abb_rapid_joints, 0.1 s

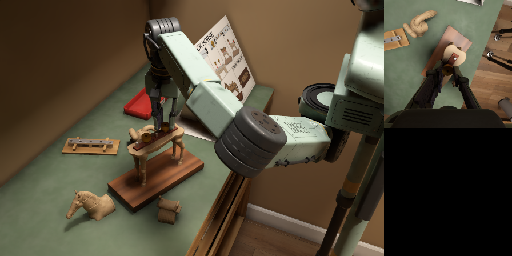R joints -76 115 71 114 60 95 -144, 613 82 192, 0 0 -100, -98 -18 0, 22. Torso joints 606. Base. Camera 228 809 792, 31 -74 -60, -91 -41 2
MoveAbsJ [-76.5,114.9,71.0,114.3,59.5,95.4,-143.9], vmax, fine, tool0;
g_MoveTo 22.5;
Set_torso [605.8];
Set_base [0.0,0.0,0.0];

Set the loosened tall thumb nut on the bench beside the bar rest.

MoveAbsJ [-77.0,116.3,71.7,114.2,58.6,94.3,-149.6], vmax, fine, tool0;
g_MoveTo 13.1;
Set_base [-0.1,0.0,0.0];
